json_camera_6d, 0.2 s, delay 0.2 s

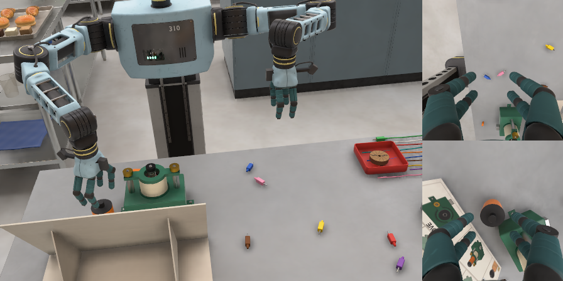R -303 140 1172, 6 82 57, 34 -55 76, 61, tips 18 -39 131, 19 39 131, -19 39 131, -19 -39 131. L 204 -95 1251, 6 82 57, 8 57 -82, 54, tips 19 35 131, 19 -35 131, -19 -35 131, -19 34 131. Base. Camera 885, -6 -82 -57
{"right": {"position": [-0.303, 0.140, 1.172], "rotation": [-0.937, -0.152, 0.315, 0.345, -0.555, 0.757], "gripper": 0.061, "thumb": [0.018, -0.039, 0.131], "index": [0.019, 0.039, 0.131], "middle": [-0.019, 0.039, 0.131], "ring": [-0.019, -0.039, 0.131]}, "left": {"position": [0.204, -0.095, 1.251], "rotation": [0.995, -0.094, 0.032, 0.080, 0.567, -0.820], "gripper": 0.054, "thumb": [0.019, 0.035, 0.131], "index": [0.019, -0.035, 0.131], "middle": [-0.019, -0.035, 0.131], "ring": [-0.019, 0.034, 0.131]}, "base": [0.000, 0.000, 0.000]}

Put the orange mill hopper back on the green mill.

{"right": {"position": [-0.302, 0.152, 1.179], "rotation": [-0.939, -0.142, 0.313, 0.337, -0.555, 0.761], "gripper": 0.062, "thumb": [0.018, -0.039, 0.131], "index": [0.019, 0.039, 0.131], "middle": [-0.019, 0.039, 0.131], "ring": [-0.019, -0.039, 0.131]}, "left": {"position": [0.204, -0.094, 1.251], "rotation": [0.995, -0.093, 0.032, 0.080, 0.568, -0.819], "gripper": 0.054, "thumb": [0.019, 0.035, 0.131], "index": [0.019, -0.035, 0.131], "middle": [-0.019, -0.035, 0.131], "ring": [-0.019, 0.035, 0.131]}, "base": [0.000, 0.000, 0.000]}
